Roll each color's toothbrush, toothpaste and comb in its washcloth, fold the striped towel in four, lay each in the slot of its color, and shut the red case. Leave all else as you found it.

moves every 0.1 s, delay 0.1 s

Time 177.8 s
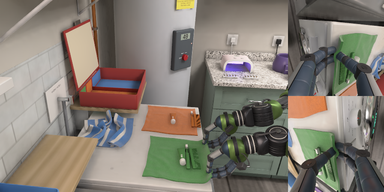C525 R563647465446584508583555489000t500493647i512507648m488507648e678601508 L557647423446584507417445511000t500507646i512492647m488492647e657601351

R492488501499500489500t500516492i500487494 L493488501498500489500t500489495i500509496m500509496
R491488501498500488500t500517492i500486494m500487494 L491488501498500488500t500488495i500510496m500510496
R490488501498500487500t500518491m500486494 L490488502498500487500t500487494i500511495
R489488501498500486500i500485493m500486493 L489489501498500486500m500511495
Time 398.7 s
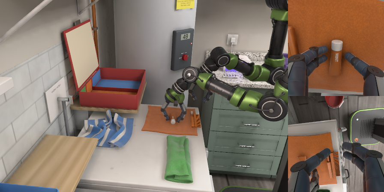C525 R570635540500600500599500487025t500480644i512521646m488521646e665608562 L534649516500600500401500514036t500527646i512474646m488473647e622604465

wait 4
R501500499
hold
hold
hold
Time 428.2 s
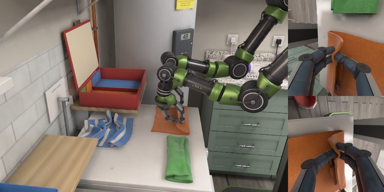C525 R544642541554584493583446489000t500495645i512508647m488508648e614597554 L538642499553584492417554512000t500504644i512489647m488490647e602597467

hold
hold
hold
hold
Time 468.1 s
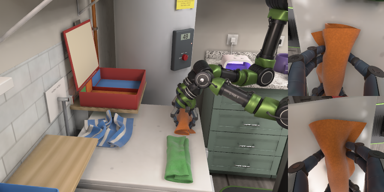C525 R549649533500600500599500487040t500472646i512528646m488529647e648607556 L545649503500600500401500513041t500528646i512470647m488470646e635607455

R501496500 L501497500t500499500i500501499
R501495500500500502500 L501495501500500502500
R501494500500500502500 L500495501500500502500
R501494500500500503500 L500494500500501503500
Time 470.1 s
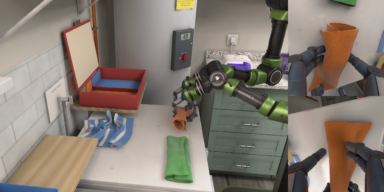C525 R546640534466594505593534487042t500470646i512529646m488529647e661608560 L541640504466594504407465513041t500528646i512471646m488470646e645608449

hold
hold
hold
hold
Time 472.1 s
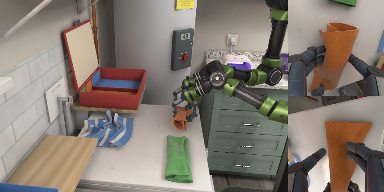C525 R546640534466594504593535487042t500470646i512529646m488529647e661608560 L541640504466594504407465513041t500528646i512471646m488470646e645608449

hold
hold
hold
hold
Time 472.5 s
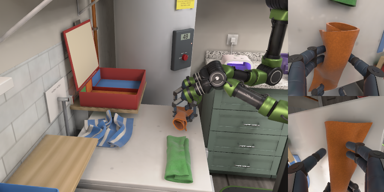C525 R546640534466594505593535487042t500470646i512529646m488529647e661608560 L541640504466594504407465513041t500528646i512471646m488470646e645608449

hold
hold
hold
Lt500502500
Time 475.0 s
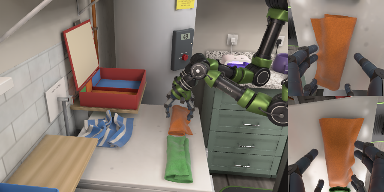C525 R544641532499600500599501487079t500451646i512547646m488548647e642606554 L539641506499600500401499513079t500549646i512453646m488453646e628606459

R501511500 L501511500
R501513500 L501513500
R501513500 L501513500
R501511500 L501512500
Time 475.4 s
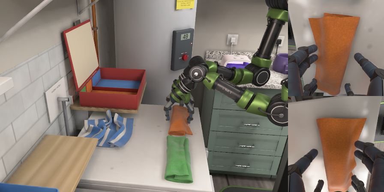C525 R544645532500600500599500487080t500451646i512548646m488548647e642606555 L539645506500600500401500513080t500549646i512452646m488453646e628606459

R501509500 L501509500
R501507500 L501507500
R501506499 L501505500
R501505500 L501504500
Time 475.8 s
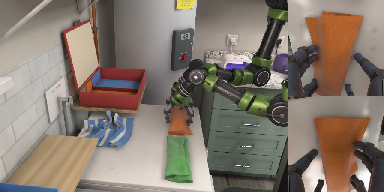C525 R544648532500600500599500487080t500451646i512548646m488548647e643607555 L539648506500600500401500513080t500549646i512452646m488453646e629606459

hold
R501501500 L500501500
hold
hold
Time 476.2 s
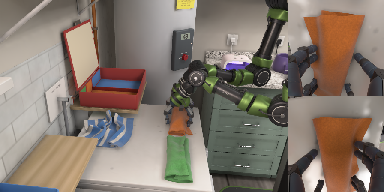C525 R544649532500600500599500487080t500451646i512548646m488548647e643607555 L539649506500600500401500513080t500549646i512452646m488453646e629606459

hold
hold
hold
hold
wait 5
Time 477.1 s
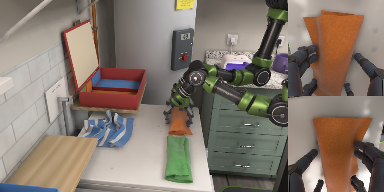C525 R544649532500600500599500487080t500451646i512548646m488548647e643607555 L539649506500600500401500513080t500549646i512452646m488453646e629606459

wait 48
Ri500499500 Lt500499500
Rt500502500i500498500m500498500 Lt500500499i500501500m500501500
Rt500503500i500497500m500497500 Lt500496500i500504500m500504500
Rt500502500i500499500m500498500 L501500499t500498500i500502500m500501500
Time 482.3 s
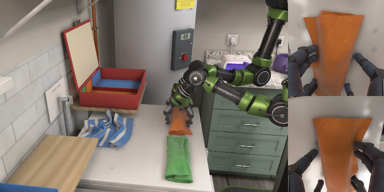C525 R544649532500600500599500487077t500452646i512546646m488546647e643607555 L539649506500600500401500513078t500548645i512453646m488454646e629606459

Rt500502500i500497500m500498500
R500500500t500502500m500498500 Li500501500m500501500
R500500500501500500500t500503500i500497500m500497500 Lt500496500i500503500m500504500
Ri500497500m500497500 Li500504500
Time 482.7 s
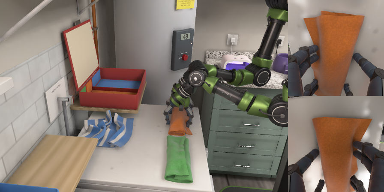C525 R544649532500600500599500487072t500455646i512544646m488544647e643607555 L539649506500600500401500513074t500546645i512455646m488455646e629606459

Ri500498500m500498500 Lt500499500i500501500m500501500
Rt500505499i500495500m500496500 Lt500496500i500504500m500504500
Rt500507499i500494500m500494500 Lt500493500i500506500m500506500
Rt500507500i500494500m500494500 Li500506500
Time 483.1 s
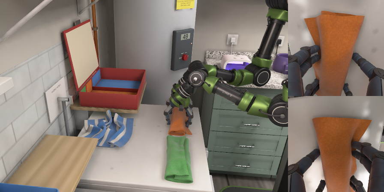C525 R544649532500600500599500487063t500460645i512540646m488540647e643607555 L539649506500600500401500513064t500541645i512460646m488460646e629606459

Rt500507500i500494500m500494500 Lt500493499i500506500m500506500
Rt500506499i500494499m500494499 Lt500493499i500506500m500506500
Rt500506499i500493499m500494499 Lt500494499i500506499m500506499
Rt500506499i500494499m500494499 Lt500494499i500506499m500506499
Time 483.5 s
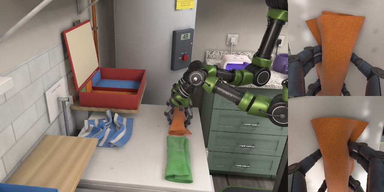C525 R544649532500600500599500487049t500467645i512533646m488534646e643607555 L539649506500600500401500513050t500533645i512466646m488466646e629606459

Rt500505500i500495500m500495500 Lt500495500i500506500m500506500
Rt500505500i500495500m500495500 Lt500495500i500505500m500506500
Rt500504500i500495500m500495500 Lt500496500i500504500m500505500
Rt500504500i500496500m500495500 Lt500495500i500504500m500506500
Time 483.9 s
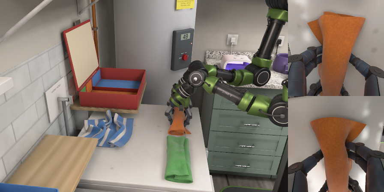C525 R544649532500600500599500487038t500473644i512527646m488528646e643607555 L539649506500600500401500513040t500528644i512472646m488471646e629606459

Rt500504500i500496500m500495500 Li500504500
Rt500504500i500496500m500495500 Lt500495499i500504499m500506499
Rt500504499i500496499m500495499 Lt500495499i500505499m500506499
Rt500504499i500496500m500495499
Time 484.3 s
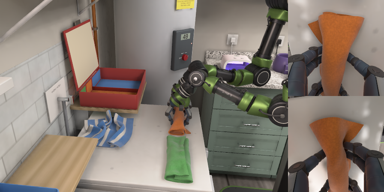C525 R544649532500600500599500487030t500476644i512523646m488524646e643607555 L539649506500600500401500513036t500526645i512474646m488473646e629606459

Rt500504499i500496500
Lt500495499
Rt500503500i500497500m500496500 Lm500506499
Rt500503500
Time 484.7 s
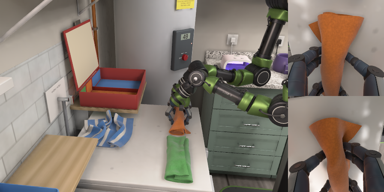C525 R544649532500600500599500487025t500479644i512520646m488522646e643607555 L539649506500600500401500513034t500526644i512475646m488473646e629606459

Rt500503500
Rt500504499i500497499m500496499 Li500504500
Rt500504499m500496499
Ri500496499
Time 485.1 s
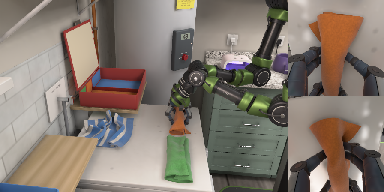C525 R544649532500600500599500487023t500480644i512519646m488521646e643607555 L539649506500600500401500513034t500526644i512475646m488474646e629606459

Rm500496499
hold
hold
Rt500503499
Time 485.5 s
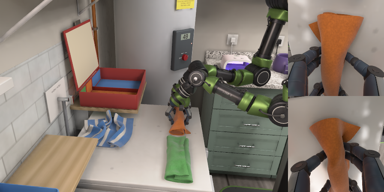C525 R544649532500600500599500487021t500480644i512518645m488520646e643607555 L539649506500600500401500513034t500526644i512475646m488474646e629606459

hold
hold
hold
R501497500 L501498500500500501500t500495499i500504499
R501494500500500501500 L501495500
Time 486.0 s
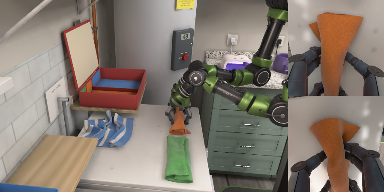C525 R544649532500600500599500487021t500481644i512518645m488520646e643607555 L539649506500600500401500514034t500525644i512475646m488474646e629606459

R500492500500500502500 L500493500500500502500
R500492500500501503500t500503500 L500492500501500503500
R499492500500501503500 L500492500501500504500i500504499m500505499
R500491500500500504500 L500492500501500504500t500496499
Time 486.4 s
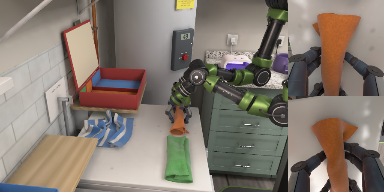C525 R543647532498600501599502486020t500481644i512517645m488520646e643607555 L539647506497600501401497514030t500524644i512477646m488476646e630607458

R499491500500500506500t500504499i500497500m500496499 L499491500501500506500
R499491500501500508500 L499491500501500507500t500496500i500503500m500504500
R498490500501500510500 L499491500501500510500
R498490500502500512500m500496499 L498490500501500512500m500504499
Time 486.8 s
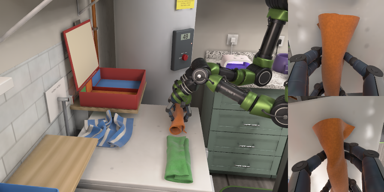C525 R542644532490600501599510486019t500482644i512517646m488519646e646607555 L538644506490600502401490514027t500523644i512479646m488478646e633607457

R499491501502500514500i500497499 L499491500502500514500t500495499i500504499m500505499
R498491500502500515500t500504499m500496499 L498490500502500516500
R499492500502500516500 L498492500502500516500m500505499
R498493500502500516500 L498493501502500516500
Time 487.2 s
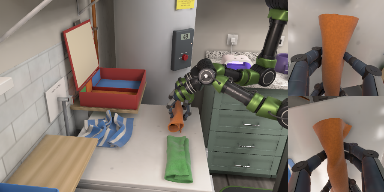C525 R541641532474597503596526487018t500482644i512516646m488519646e653608557 L537641506474596504405473513026t500522645i512480646m488479646e639608453

R498495501502500515500 L498495501502500515500
R498495501502500515500 L498496500502500515500
R498496501502500515500m500496499 L498496500502500514500
R499497500502500515500 L499497499502500514500
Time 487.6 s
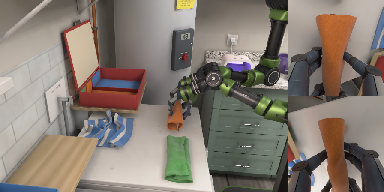C525 R539639533457590506589543487018t500482644i512516646m488519646e659608560 L535639507457590506411456512026t500522645i512480646m488479646e644608449

R499497500502500514500 L499497500502500515500
R499498500502500514500 L499498500502500515500
R499498501502500514500 L499498500502500515500
R499499500502500514500 L499499500502500514500
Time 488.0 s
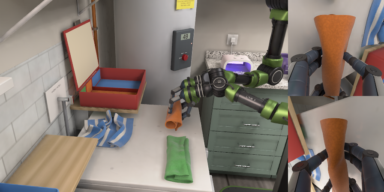C525 R538638533442581508580558488018t500482644i512516646m488519646e664608562 L534638507442581508420441511026t500522645i512480646m488479646e648608446

R500499500501500510500
L500499500501500505500
hold
hold
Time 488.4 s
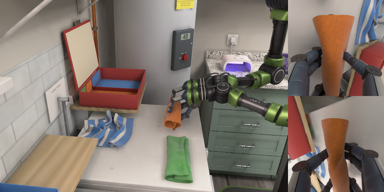C525 R538637533434574509574567489018t500483644i512516645m488518646e666608563 L533638507434574509427433510026t500522645i512480646m488479646e650608445

R501500500
hold
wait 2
R502502500 L502501500
R502504500501500500500 L503503500t500495498
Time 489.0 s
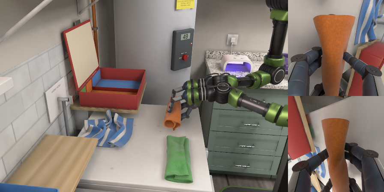C525 R538638533434574509574567489018t500483644i512516645m488518646e666608563 L533638507433574509427433510026t500522645i512480646m488479646e650608445

R503506500 L504505500
R503505499 L504505499
R504505499 L504505499500500499500t500495499
R504505499 L504505499
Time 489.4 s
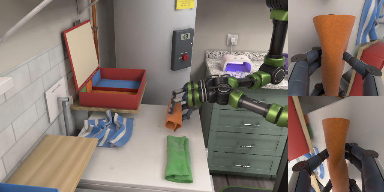C525 R539640533434574509574567490018t500483644i512516645m488518646e666607563 L535640507434574509427433510025t500522644i512480646m488479646e650607444

R504505500 L505505499
R505505499 L505504499
R505505499 L506504499
R506504499 L506504499
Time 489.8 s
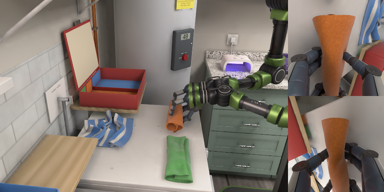C525 R540642533434574510574567490018t500483644i512516645m488518646e667607564 L536641507434575509426433510025t500521645i512480646m488479646e651607443

R506504499 L507504499
R507504499 L507504499
R507504500 L507504500
R507504500 L506504500
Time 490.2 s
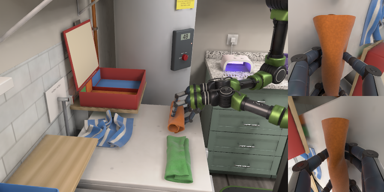C525 R542644532434574509574567490018t500483644i512516645m488518646e668607565 L538643506434575509426433510025t500521645i512480646m488479646e652607442

R506504500 L506503499
R506504499 L506503499
R506503499 L506503499
R506503499 L506503499
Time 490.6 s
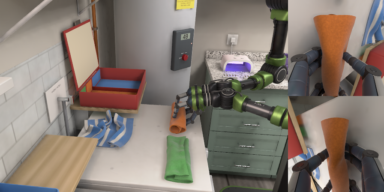C525 R544645532434574509574567490018t500483644i512516645m488518646e669607565 L540645506434575509426433510025t500521645i512480646m488479646e653607441

R506503499 L506502499
R506503499 L506502499
R506503499 L506502499
R506503500 L506502500
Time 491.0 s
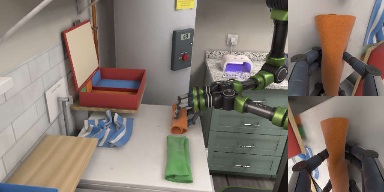C525 R545646532434574509574567490018t500483644i512516645m488518646e670607566 L541646506434575509426433510025t500521645i512480646m488479646e654607440

L504502500
hold
hold
hold
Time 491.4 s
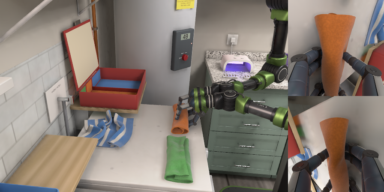C525 R546647532434574509574567490018t500483644i512516645m488518646e671607567 L542646506434575509426433510025t500521645i512480646m488479646e654607440

hold
hold
hold
hold
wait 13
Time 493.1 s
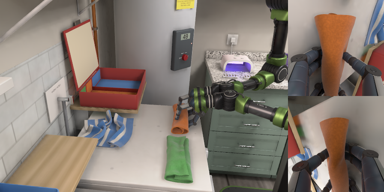C525 R546647532434574509574567490017t500483644i512516645m488518646e671607567 L542646506434575509426433510025t500521645i512480646m488479646e654607440

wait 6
R502499500500500497500 L502499499499500498500
R502499499499499494500 L503499499499500496500
R502499499499499491500 L503499499499500494500
R503499499499500491500 L503499499499500493500
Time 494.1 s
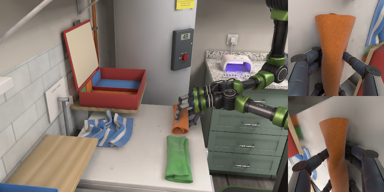C525 R547647532438578508577562490017t500483644i512516645m488518646e670607566 L543646506437577509424436511025t500521645i512480646m488479646e654607440

R503499500499500490500t500501500i500499500m500498500 L503499500499500492500t500498500i500502500m500503500
R504499500499500490500t500496501i500504501m500502501 L503499500499500492500t500503500i500497500m500498500
R503499500499500490500t500493501i500508501m500505501 L503499500499500492500t500506501i500494501m500495501
R503499499499500491500t500494501 L503499499498500492500m500496500
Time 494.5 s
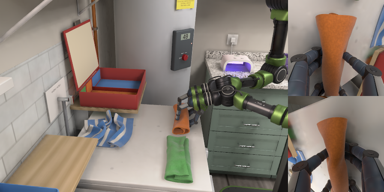C525 R548647532448585507584552489024t500479645i512519646m488520647e668607565 L544647505445583507418444511031t500524645i512477646m488476647e653607441

R503498499498500491500t500493501i500507500m500507500 L504499499499500492500t500506501i500494501m500494500
R504499499498500490500m500505500 L504499499499500491500t500504500i500496500m500495499
R504499499499500491500t500496500i500504500m500504500 L504499500499500491500t500504500i500496500m500496500
R504499499499500492500t500497500i500504500m500503500 L504499500499500492500
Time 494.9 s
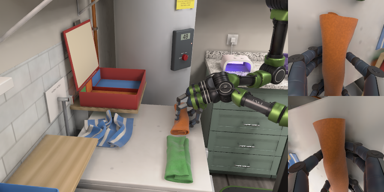C525 R549647531458591506590542488037t500472646i512526646m488527647e666607563 L545647505454588506412453512043t500530646i512471647m488470647e651607443

R504499500499500493500t500497500m500503500 L504499500499500493500t500503500i500497500m500498500
R505499500499500494500t500497500i500504500m500503500 L504499500499500494500t500504500i500496500m500497500
R504499499499500495500t500496500i500504500m500503500 L504499500499500494500m500497500
R504499499500500496500m500503500 L504499499499500495500t500503500i500497500m500497500
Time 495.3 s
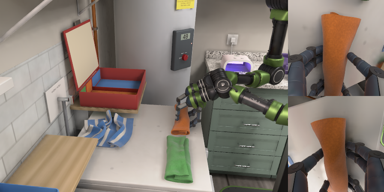C525 R550647531465594505593535487045t500469646i512531647m488530647e664608562 L546647505461592505409461513050t500534646i512467647m488467647e650608445

R504499499500500496500t500496500i500503500m500504500 L504499499499500495500t500503500i500497500m500497500
R504499500500500496500i500503500 L504499499499500496500t500503500i500496500m500496500
R504499500t500497500i500504500m500504500 L504499500500500496500t500503500i500496500m500496500
R503499500499500498500t500497500i500504500m500504500 L503499500500500497500t500503500i500496500m500496500
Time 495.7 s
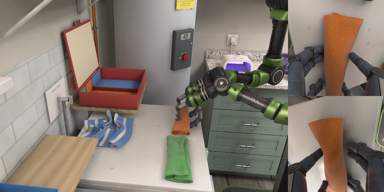C525 R551647531469595505594531487052t500465646i512534647m488534647e663608562 L547647505466594504407466513057t500538646i512464647m488464647e649608445

R503500499499500498500t500497500 L503500500t500503500m500497500
R503499499500500497500t500496500i500503500m500503500 L503499500499500498500t500504500i500496500m500496500
R503499500i500503500m500503500 L503499499499500498500i500497500
R503499500500500498500t500496500i500504500m500504500 L503498500500500497500t500503500i500497500m500497500
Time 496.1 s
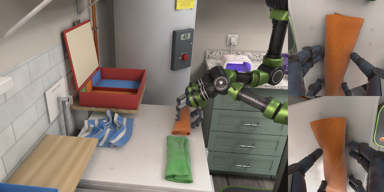C525 R552647531472596504595528487060t500461646i512538646m488538647e663608561 L548646505469595504406468513065t500542646i512460647m488460647e648608446

R504497500 L503497499500500497500
R505494499499500498500t500496500i500504500m500504500 L504494500500500497500t500502500i500497500m500498500
R506490499 L505489499m500498500
R506487499t500497500i500504500m500503500 L506486499499500497500t500502500m500498500
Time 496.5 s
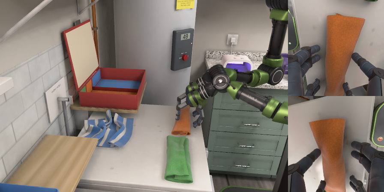C525 R553646531474597503596526487068t500457646i512542647m488542647e663608562 L549645505472596504405472513069t500544646i512457647m488458647e648608446

R505484499500500499500 L506483499499500497500
R504482499500500498500 L504482500499500496500
R502482500500500497500 L503483500500500496500
R501483501500500497500 L501483499500500495500
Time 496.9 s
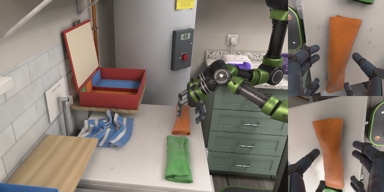C525 R555640530476597503596524487071t500455646i512544647m488543647e662608561 L551639505476597503404476513071t500545646i512456647m488456647e646608448

R501483502500500496500 L500484498499500495500
R501482502499500495500 L500483497499500494500
R501481503499500494500 L500483496499500494500
R501481503499500493500 L500483497499500494500
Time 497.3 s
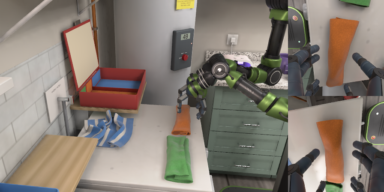C525 R555634531481598503597519487072t500455646i512544646m488543647e659608560 L551633504482598502403482514071t500545646i512456647m488456647e643608450

R500486502 L500488498
L501494499
hold
hold
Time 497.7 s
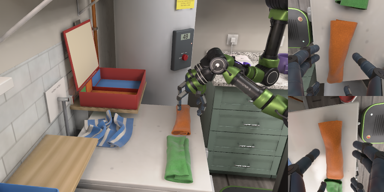C525 R555631532486599502598514487072t500455646i512544646m488543647e655608558 L550631503486599501402486514071t500545646i512456647m488456647e641608452

hold
hold
hold
hold
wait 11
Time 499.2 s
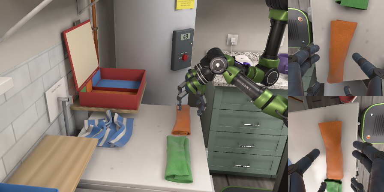C525 R555631532486599502598514487072t500455646i512544646m488543647e655608558 L551631503486599501402486514071t500545646i512456647m488456647e641608452

hold
B500504500
B500514500
R501499498 B499526500
B499538501
B499548501
